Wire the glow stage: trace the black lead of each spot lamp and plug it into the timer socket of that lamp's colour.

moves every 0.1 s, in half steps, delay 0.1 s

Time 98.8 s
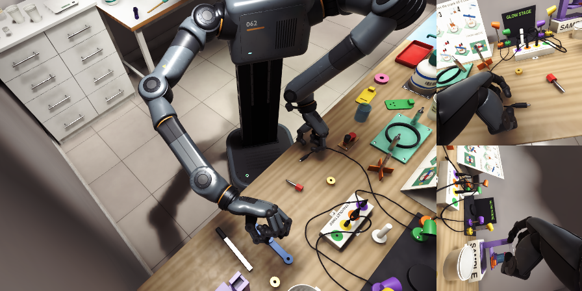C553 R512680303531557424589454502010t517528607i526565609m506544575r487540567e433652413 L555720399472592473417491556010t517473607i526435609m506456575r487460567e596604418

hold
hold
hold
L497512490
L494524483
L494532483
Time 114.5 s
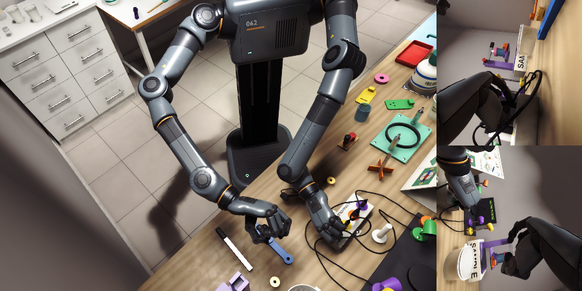C553 R511680303531557424589454502010t517528607i526565609m506544575r487540567e433651414 L563718318571557458515545588000t511465608i524447611m506455563r486457556e571638412

Lt504505501i501491498m500502508r500504507
Lt504507500i501489499m500500506r500501507
Lt505507500i501489500m500499506r500500507
Li500495501m500500505r500499507
Lt501501500m500500502
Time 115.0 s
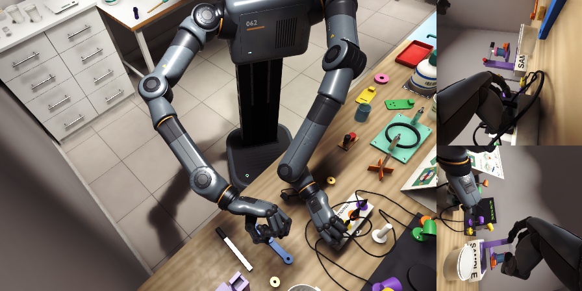C553 R512680303531557424589454502010t517528607i526565609m506544575r487540567e433651414 L563718318571557458515545588010t517472607i526435608m506456572r487460566e571638412

Lm500500502r500500503
L500498500m500500502
L498490501m500500502
L492474502r500500499
L485456507
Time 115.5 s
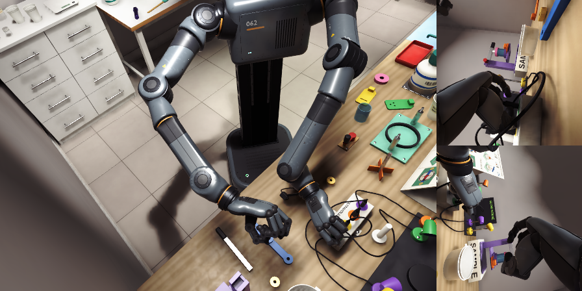C553 R512680303531557424589454502010t517528607i526565609m506544575r487540567e433651414 L563716318571557458515545588010t517472607i526434609m506456576r487460570e571637412

L479438512m500500499r500500498
L472424519r500500498
L466418530
L465422542
L463430555
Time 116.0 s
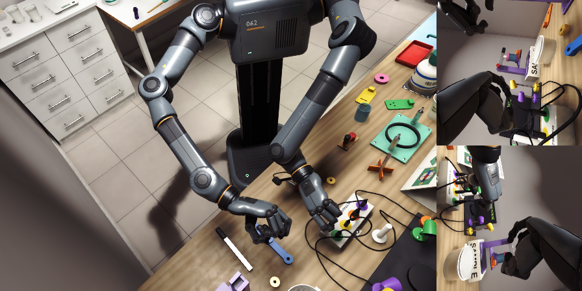C553 R512680303531557424589454502010t517528607i526565609m506544575r487540567e433651414 L557700322570557458515546588010t517472607i526434609m506456575r487460567e572621412

L464442568
L468454578e502448515
L471466583
L478478572
L485488553
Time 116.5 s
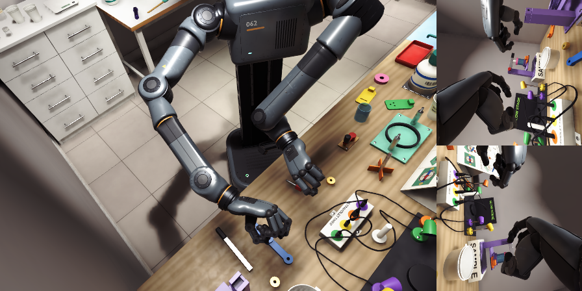C553 R512680303531557424589454502010t517528607i526565609m506544575r487540567e433652414 L547684343570558458515546588010t517472607i526434609m506456575r487460567e572605416

L493496530
L497500511
hold
hold
hold
